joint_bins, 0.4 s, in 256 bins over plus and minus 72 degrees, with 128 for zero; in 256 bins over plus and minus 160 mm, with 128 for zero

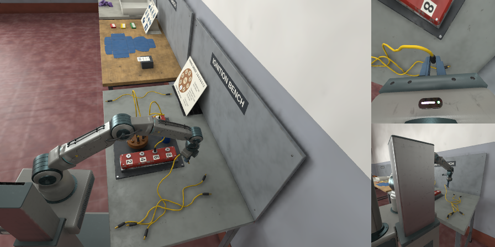R joints 71 57 -10 57 15 70 49, 246 -636 160, 8 8 -99, 76 -65 1, 14. Torso joints 563. Base. Camera -518 -511 1210, 70 -8 -71, -3 -100 9

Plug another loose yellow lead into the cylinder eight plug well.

141 134 149 133 160 144 133 0 128 128 128 128
